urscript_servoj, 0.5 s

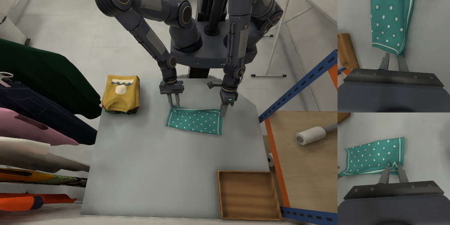R joints 34 43 20 138 9 -36 -29, 408 -203 32, 58 18 -80, -8 -96 -28, 24. L joints -61 65 -41 121 -22 -13 -34, 444 34 35, 50 -4 -87, -86 8 -50, 24. Torso joints 535. Base. Camera 817 -208 817, -42 -3 -91, -3 100 -2
servoj([0.6003, 0.7536, 0.3421, 2.4109, 0.1529, -0.6218, -0.5143]) # right
rq_move(200) # right
servoj([-1.0669, 1.1355, -0.7232, 2.1196, -0.3841, -0.2201, -0.5874]) # left
rq_move(200) # left
set_torso([0.535])
set_base([0.000, 0.000, 0.0000])

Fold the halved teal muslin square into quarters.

servoj([0.6185, 0.6292, 0.3844, 2.4982, 0.1929, -0.5867, -0.5099]) # right
rq_move(195) # right
servoj([-1.1337, 1.0317, -0.7507, 2.1995, -0.3946, -0.1783, -0.5972]) # left
rq_move(192) # left
